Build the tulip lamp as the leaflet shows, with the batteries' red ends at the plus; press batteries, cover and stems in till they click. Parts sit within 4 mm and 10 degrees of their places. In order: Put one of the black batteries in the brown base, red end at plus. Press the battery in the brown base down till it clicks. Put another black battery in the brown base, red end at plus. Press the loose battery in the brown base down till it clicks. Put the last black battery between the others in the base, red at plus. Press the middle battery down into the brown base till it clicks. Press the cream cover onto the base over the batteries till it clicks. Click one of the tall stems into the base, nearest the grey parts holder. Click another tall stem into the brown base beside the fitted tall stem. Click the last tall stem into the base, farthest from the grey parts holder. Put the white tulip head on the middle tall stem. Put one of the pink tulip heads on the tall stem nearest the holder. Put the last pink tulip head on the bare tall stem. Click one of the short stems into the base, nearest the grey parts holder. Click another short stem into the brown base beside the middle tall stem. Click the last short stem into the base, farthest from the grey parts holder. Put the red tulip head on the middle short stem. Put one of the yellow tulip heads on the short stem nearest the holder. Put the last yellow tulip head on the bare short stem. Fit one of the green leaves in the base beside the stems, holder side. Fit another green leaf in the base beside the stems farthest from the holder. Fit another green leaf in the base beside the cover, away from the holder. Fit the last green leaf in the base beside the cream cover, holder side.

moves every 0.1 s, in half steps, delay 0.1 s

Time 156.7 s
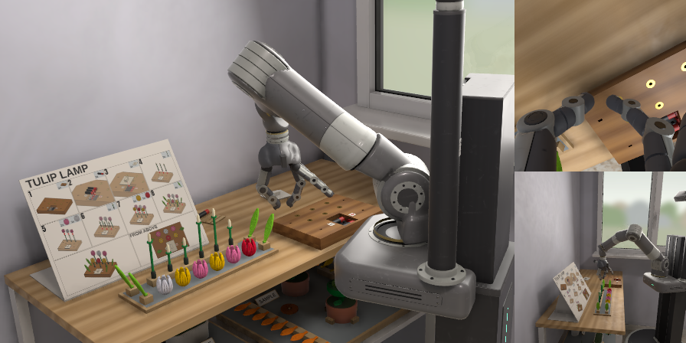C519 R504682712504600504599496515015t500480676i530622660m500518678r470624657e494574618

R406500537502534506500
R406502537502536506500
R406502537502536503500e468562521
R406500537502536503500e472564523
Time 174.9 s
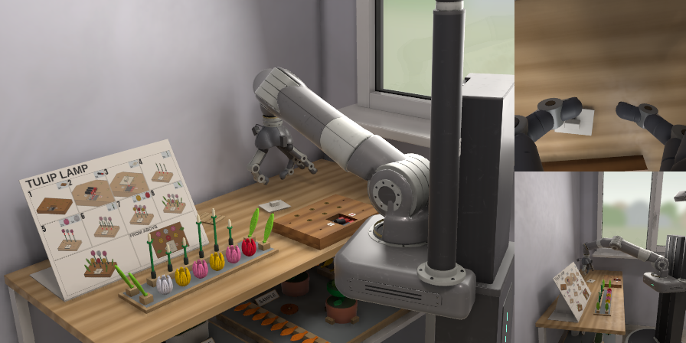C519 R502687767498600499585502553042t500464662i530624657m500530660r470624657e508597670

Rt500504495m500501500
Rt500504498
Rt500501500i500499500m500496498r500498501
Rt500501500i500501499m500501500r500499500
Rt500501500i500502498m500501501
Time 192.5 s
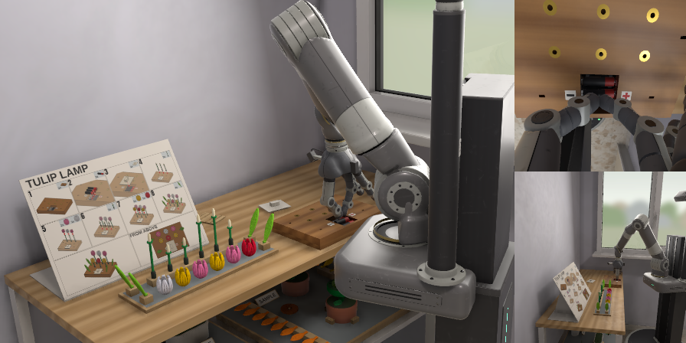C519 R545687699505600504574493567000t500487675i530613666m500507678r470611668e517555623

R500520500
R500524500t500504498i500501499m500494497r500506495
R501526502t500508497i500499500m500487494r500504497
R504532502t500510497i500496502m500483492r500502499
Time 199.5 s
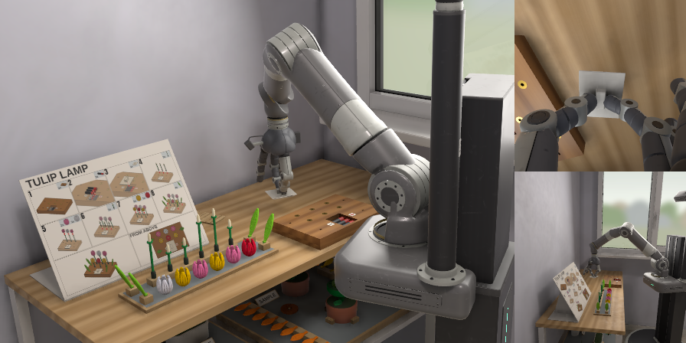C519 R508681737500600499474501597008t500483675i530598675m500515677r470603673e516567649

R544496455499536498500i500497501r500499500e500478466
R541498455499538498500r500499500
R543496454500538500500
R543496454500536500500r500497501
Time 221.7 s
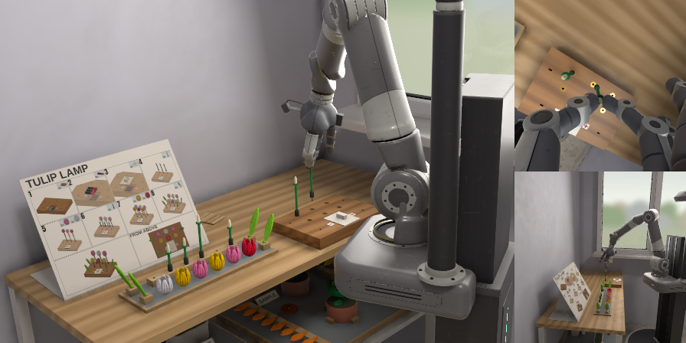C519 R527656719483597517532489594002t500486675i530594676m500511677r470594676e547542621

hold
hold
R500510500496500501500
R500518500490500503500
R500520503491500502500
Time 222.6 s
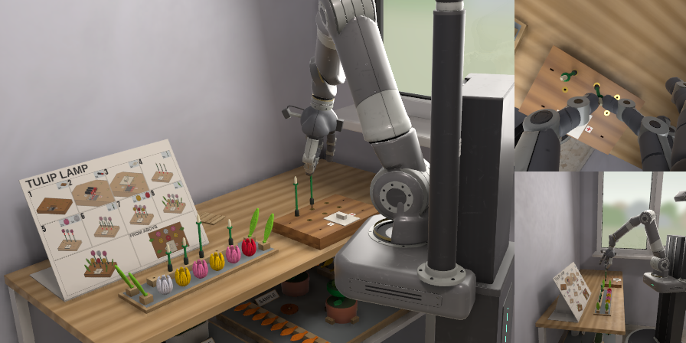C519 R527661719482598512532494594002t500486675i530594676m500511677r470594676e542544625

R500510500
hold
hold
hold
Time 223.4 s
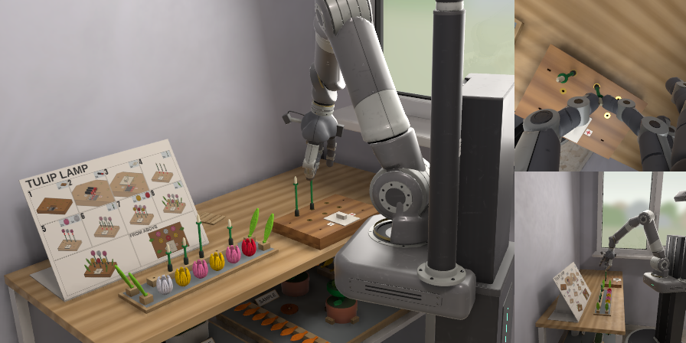C519 R527665719482598512533494594001t500487675i530594676m500511677r470594676e540545627

R499522498
R498518501m500481492
R498506501
R500494500
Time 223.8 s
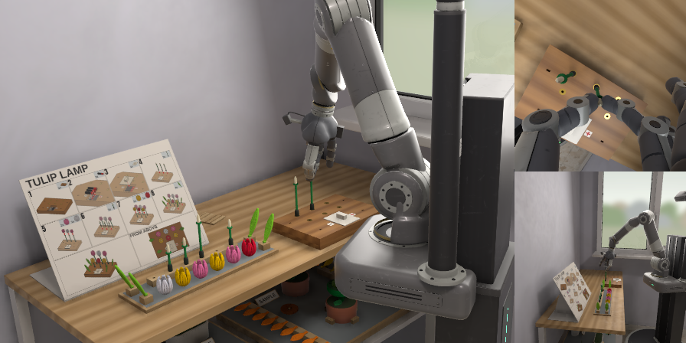C519 R527665719482598512532494594001t500486675i530594676m500511677r470594676e541545627

R500494500
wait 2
R500498500t500507498m500490496
R500500500t500500499m500499500
Rt500499500m500502500
Rt500497500m500503500
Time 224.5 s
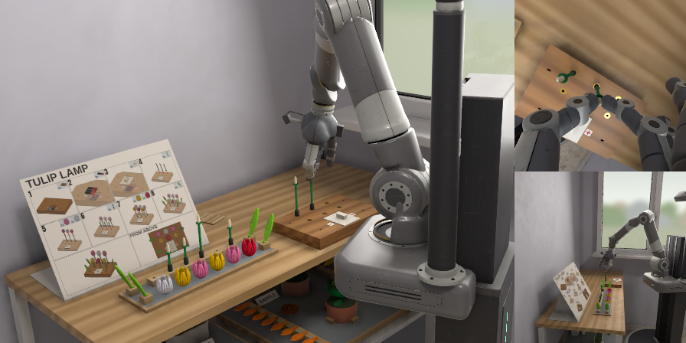C519 R527665719482598512532494594003t500485676i530594676m500511678r470594676e541545627

Rt500497500m500504500
R500496500t500496500i500502499m500504500r500502499
R500476500
R495454496i500514493m500502500r500514493
R477446479i500517491m500502500r500517491
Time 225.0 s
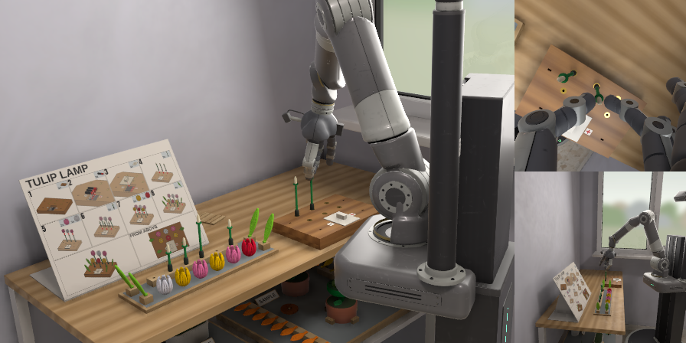C519 R527661719482598512532494594012t500481676i530596675m500516678r470596675e544544624

R456452460t500499500i500520488r500521488
R436474443502500499500i500515490r500514490
R423494432i500512491r500512491
R419500430i500508494
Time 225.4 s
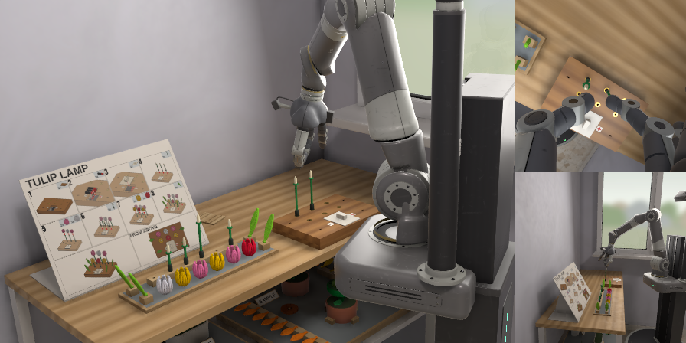C519 R516653709483598513533493594015t500480676i530618662m500518678r470618663e554540615

R419500430500500500500i500505496r500505496
R421500429r500504496
R419500430501498502500
R419502430
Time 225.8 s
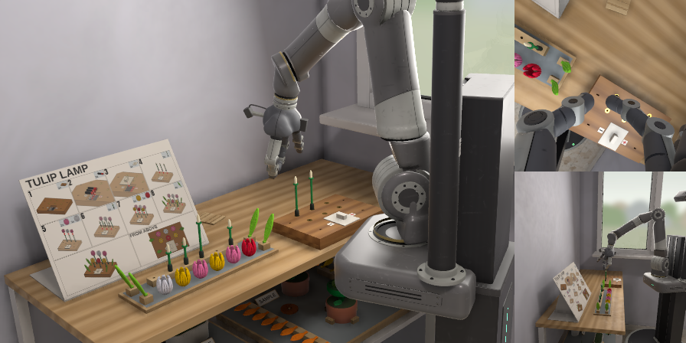C519 R498653693483598514532492594015t500480676i530625657m500518678r470623658e560539612

R420502432502500499500
R420500432
R421500429
R421500429501500502500
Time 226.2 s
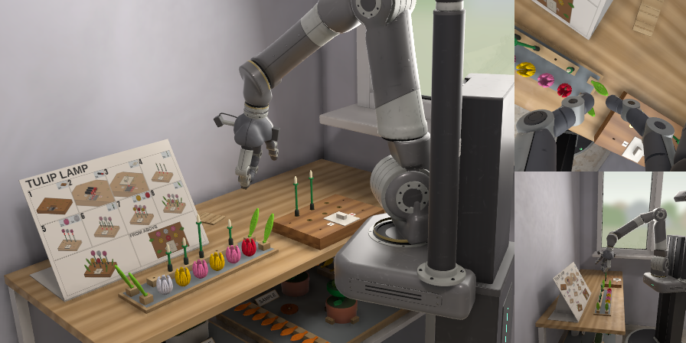C519 R480653678484597515532490594015t500480676i530625657m500518678r470625657e557539610

R419500430
R419500430501498502500
R424504434e454508474
R438510446
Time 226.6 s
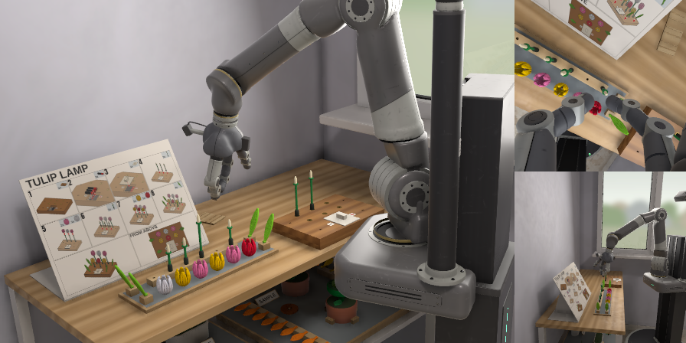C519 R462653662483597516532489594015t500480676i530625657m500518678r470625657e548540605

R453518460500500500500
R476522481
R492520493
R503512500
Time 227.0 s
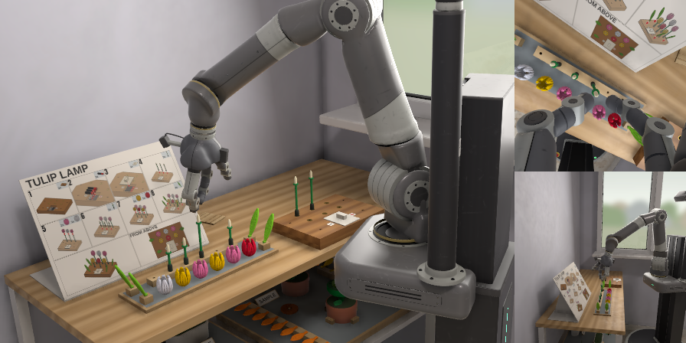C519 R454657654484597517532489594015t500479676i530625657m500518678r470625657e541542602

hold
hold
hold
R500514500
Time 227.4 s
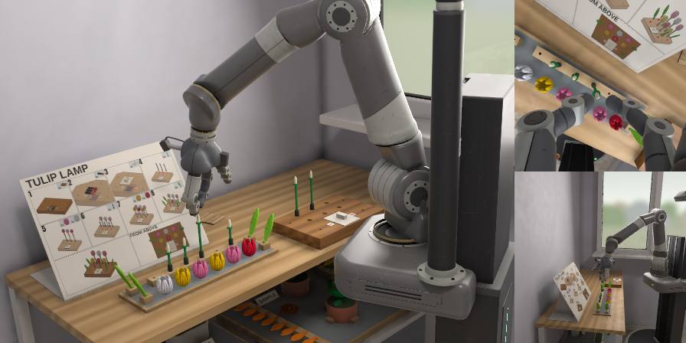C519 R454658655483597517532489594015t500479676i530625657m500518678r470625657e541542602

R499528498
R499532498
R502526499t500504500m500497500
R502518499t500505500m500496500
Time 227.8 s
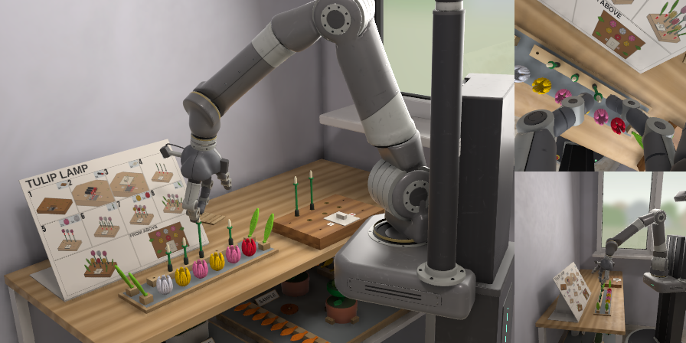C519 R454664654484597517532489594015t500480676i530625657m500518678r470625657e537543601

R500512500
Rt500505500m500496500
Rt500505500m500496500
Rt500499500m500499500
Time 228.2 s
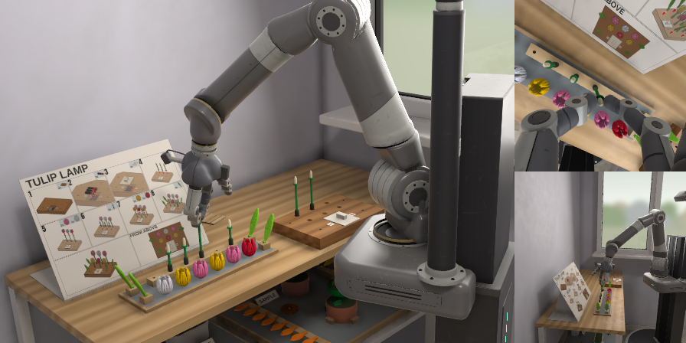C519 R454666654484597517532489594006t500485676i530625657m500514678r470625657e536544601

Rt500503499i500499501m500495498r500498502
R500502500t500507497i500495504m500488495r500494505
R500498500t500511495i500491507m500484492r500493506
R500480500i500492507m500485493r500492506
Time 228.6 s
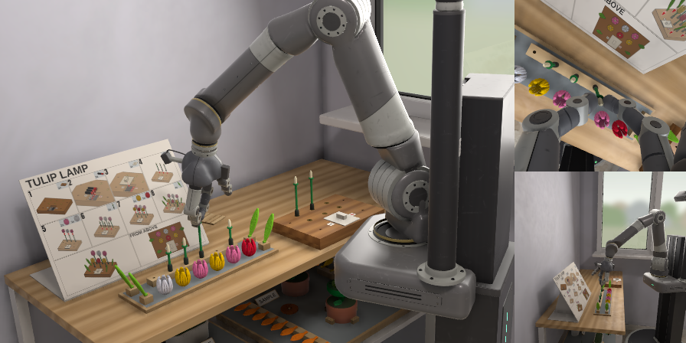C519 R454666654483597517532489594004t500485676i530623659m500512677r470623658e536544601

R505464506t500511495i500492506m500485493r500492506
R522464536501500502500i500492506r500492506
R540470568t500510496i500492505r500492505
R553480585i500492505r500492505
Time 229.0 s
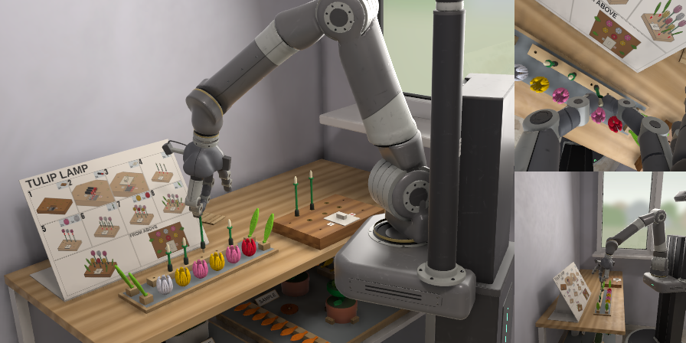C519 R457659660483597517532489594002t500487675i530611668m500511677r470612667e543542604

R560486588501500502500i500492505r500492505
R564490584i500492505r500492505
R571490579r500492505
R574492577r500492504
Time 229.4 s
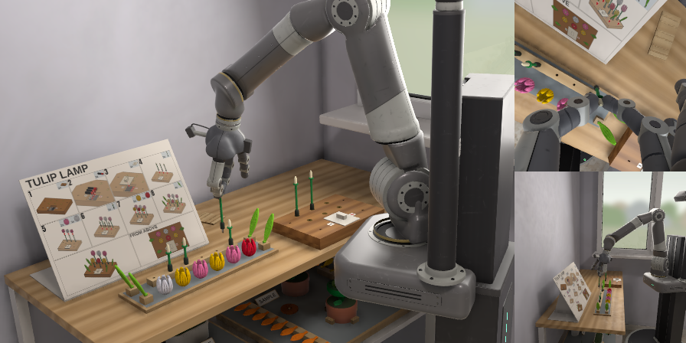C519 R469657677482597517532489594002t500486675i530603673m500511677r470604672e546541608

R577492575
R578492572
R579492571r500498501
R581494570500502497500
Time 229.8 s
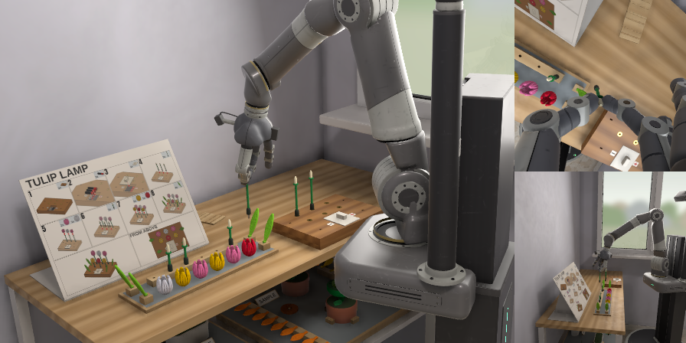C519 R488655696482597517532489594002t500486675i530600675m500511677r470596676e551540613

R581494570
R581494570
R584494567502500499500
R586496566
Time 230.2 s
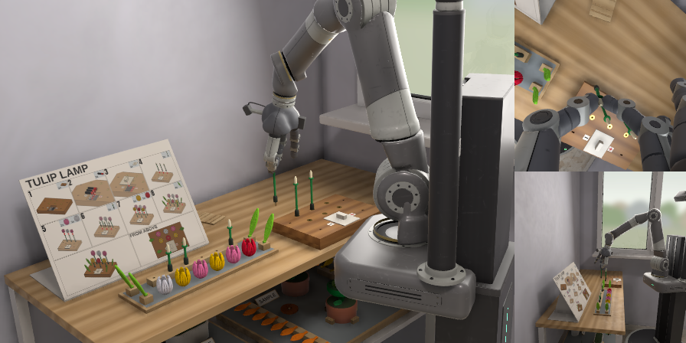C519 R506653711482597517532489594002t500486675i530600675m500511677r470595676e550541618

R588496562
R590498555
R592500547
R583504536499502498500
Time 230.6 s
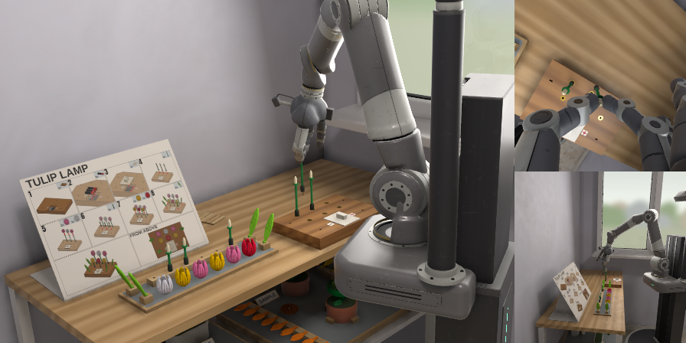C519 R526653724483597518532489594002t500486675i530600675m500511677r470595676e548543625

R569510523e489508526
R538516512
R512518503
R500512500
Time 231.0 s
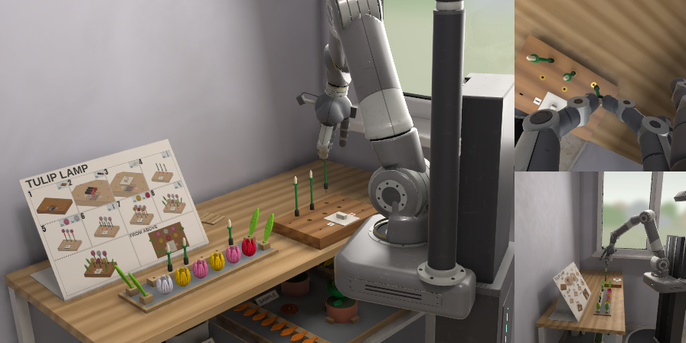C519 R538655729483597517533489594002t500486675i530600675m500511677r470595676e546544629

R500504500
hold
hold
R499510498496500501500
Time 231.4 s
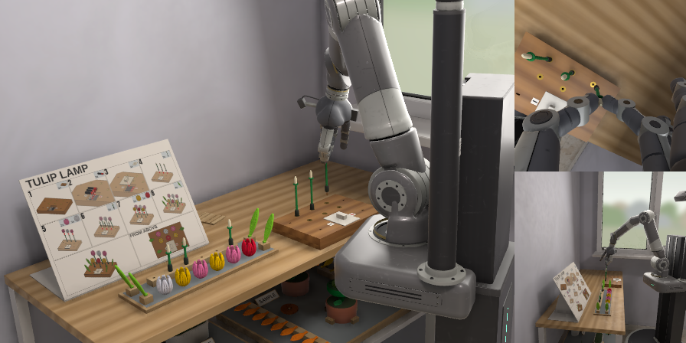C519 R538656729483597517533489594002t500486675i530600675m500511677r470595676e546544629

R500518500492500503500
R500520503494500502500
R500514500
R499510498
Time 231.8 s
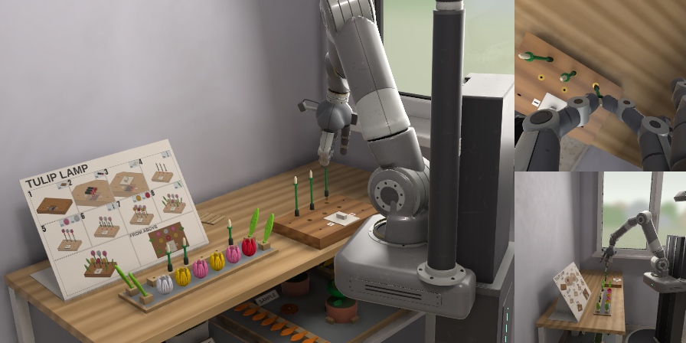C519 R538660729482598513533493594002t500486675i530600675m500511677r470595676e543546633

R500508500
R501510502
R500510500
hold
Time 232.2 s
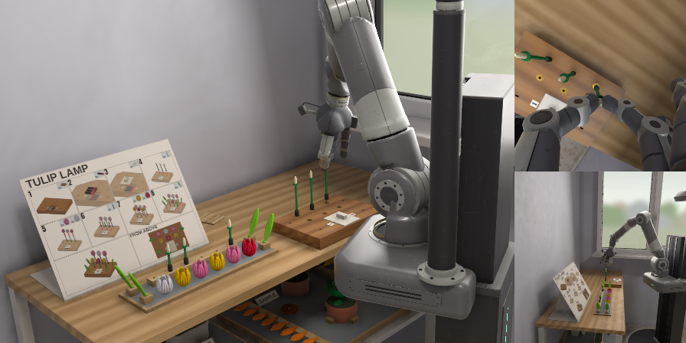C519 R538662729482598513533493594002t500486675i530600675m500511677r470595676e543546634

hold
R500500500
hold
R500502500t500512495m500483493
R500508500t500513495m500481492
R500516500
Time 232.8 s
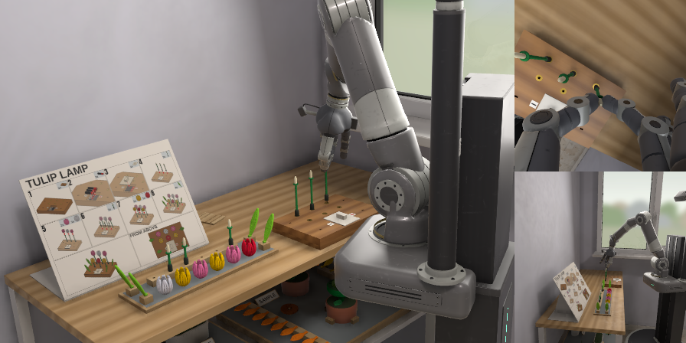C519 R538663729482598513533493594001t500487675i530600675m500511677r470595676e542547634

R500522500m500481491
R500524500t500513494
R499522498
R499518498
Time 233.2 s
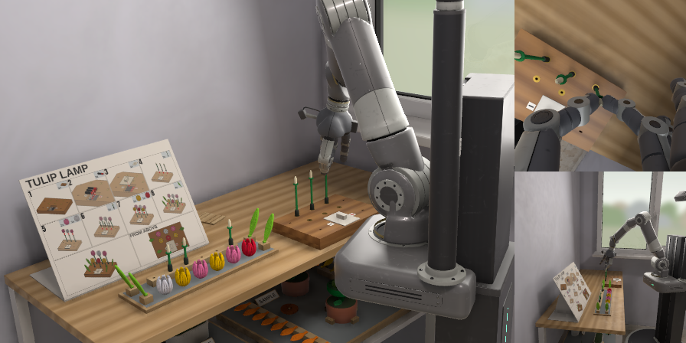C519 R538665729482597514533493594001t500487675i530600675m500512676r470595676e542547636

R500506500
R502494499
R502494499
hold
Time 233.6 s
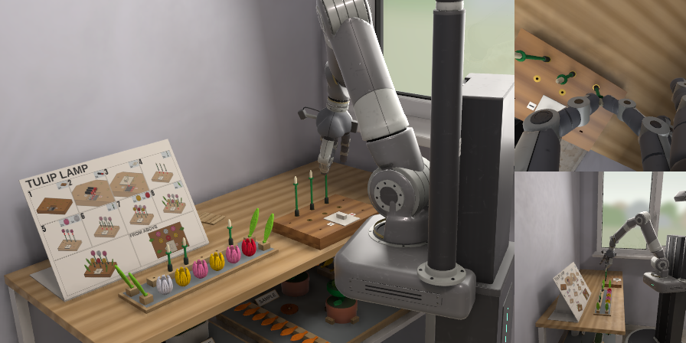C519 R538665729482598513533493594001t500487675i530600675m500512677r470595676e542547635

R500494500
hold
Rt500510496m500485494
R501498502t500503499m500495498
R501500502t500499500m500501500
Rt500498500m500502500
Rt500497500m500504500
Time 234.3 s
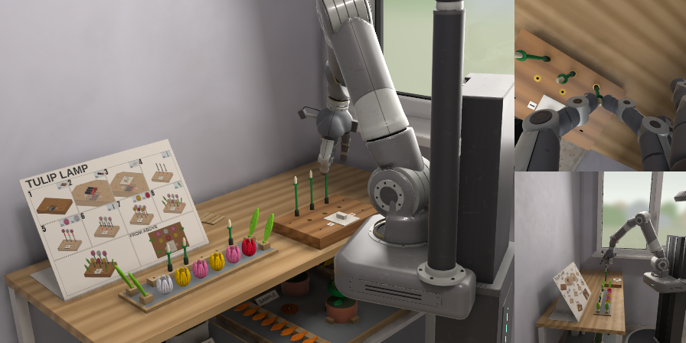C519 R538665729482597513533493594004t500485676i530600675m500512677r470595676e542547635

Rt500497499
R500498500
R499476498
R496452495500498500500t500496500i500510494m500504500r500512494
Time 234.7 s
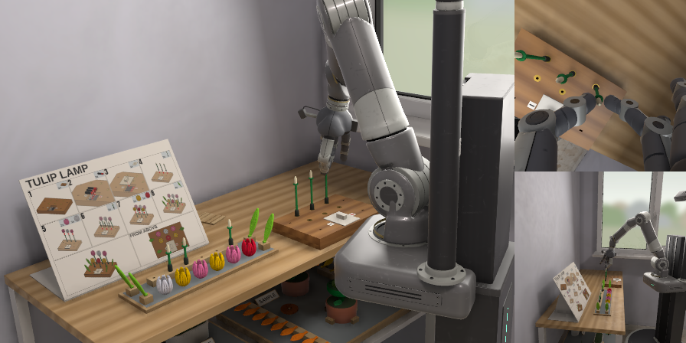C519 R538664729482598513533493594010t500482675i530600675m500515677r470595676e542547635

R484436482500494500500t500487501i500517489m500513501r500517491
R468438467498488501500t500484501i500518488m500516501r500517490
R448466446498480501500i500515489r500514490
R435500431498476501500i500509492r500511491
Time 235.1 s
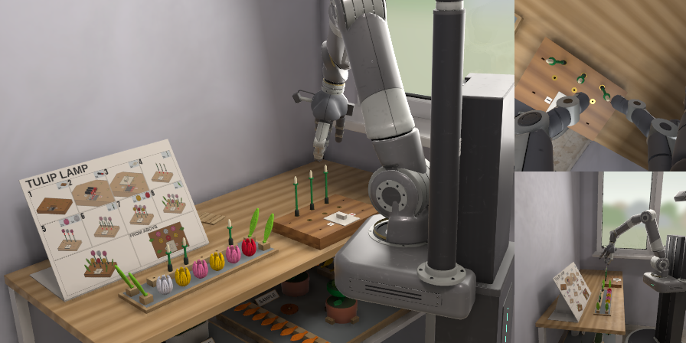C519 R532651722480597512524493597038t500469676i530618663m500530678r470613666e550542624

R427516425498474501500i500506495r500511491
R429518423498472504500i500505496
R429516423498472504500i500503497
R428516426498474501500i500503497
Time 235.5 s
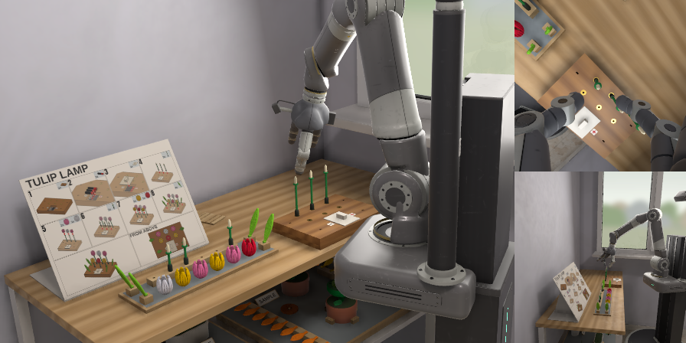C519 R518654707477597507506494600043t500465676i530623659m500532678r470623658e556540618

R427516425498474501500r500501499
R430516425498474504500
R430514425498474504500
R430516425497474502500
